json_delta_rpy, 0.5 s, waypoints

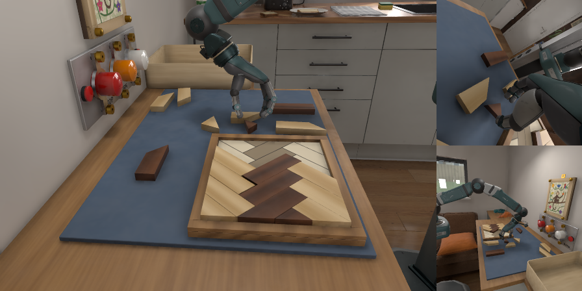R 489 -263 56, 7 25 -96, -98 21 -2, 41, tips 15 19 124, 24 75 125, 6 75 125. Base. Camera 773 446 382, -24 -85 -48, -96 28 -2

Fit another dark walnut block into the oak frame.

{"arm": {"position": {"x": -0.9, "y": -0.5, "z": -8.0}, "rotation": {"roll": -1.0, "pitch": 2.5, "yaw": -2.5}, "thumb": {"thumb_x": 0.3, "thumb_y": -0.5, "thumb_z": 0.1}}}
